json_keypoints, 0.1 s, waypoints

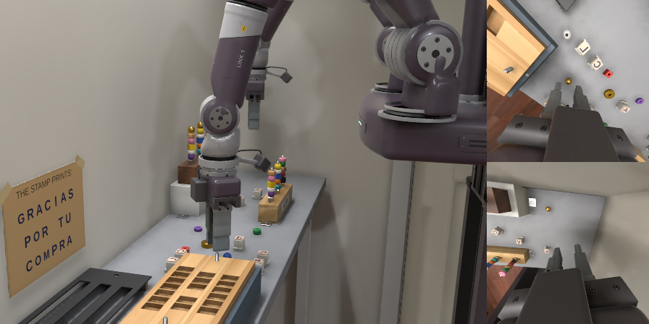R 430 -338 162, 0 0 -100, 21 -98 0, 26. L 390 278 56, 0 0 -100, 52 -85 0, 26. Base. Camera 183 1201 424, 17 -96 -23, -98 -18 2
{"right": {"points": [430.6, -338.4, 281.8, 425.6, -315.5, 161.8, 435.4, -360.9, 161.7]}, "left": {"points": [389.4, 277.6, 176.3, 401.5, 257.8, 56.3, 377.6, 297.2, 56.2]}, "base": [0.0, 0.0, 0.000]}

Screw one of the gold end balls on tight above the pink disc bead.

{"right": {"points": [431.6, -337.9, 281.8, 425.8, -315.2, 161.9, 435.5, -360.6, 161.8]}, "left": {"points": [390.3, 276.1, 162.3, 402.4, 256.3, 42.3, 378.4, 295.7, 42.3]}, "base": [0.1, -0.7, 0.000]}
